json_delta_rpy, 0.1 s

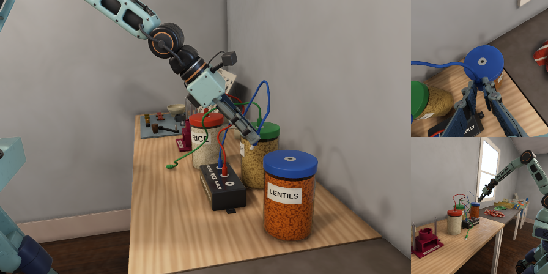R 695 -138 250, 63 -12 -77, -28 -96 -8, 14. Base. Camera 456 -828 487, 18 93 -32, 98 -20 -4

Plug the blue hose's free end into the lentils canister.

{"arm": {"position": {"x": 17.3, "y": -8.0, "z": -0.6}, "rotation": {"roll": -1.9, "pitch": -3.2, "yaw": 0.3}, "grip": 0.00}}
